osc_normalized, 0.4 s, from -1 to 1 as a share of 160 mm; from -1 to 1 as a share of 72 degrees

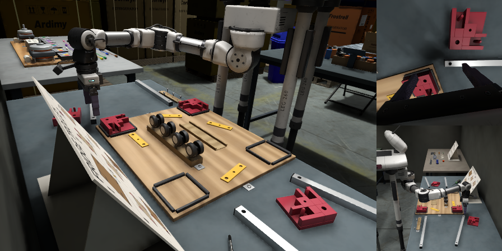R 692 -324 67, 0 0 -100, -33 -94 0, 108. Base. Camera 1131 445 420, -71 -55 -45, -63 78 5

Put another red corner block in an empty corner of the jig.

[0.142, -0.497, -0.038, -0.002, -0.002, -0.136, -0.97, 0.000, 0.000, 0.000]
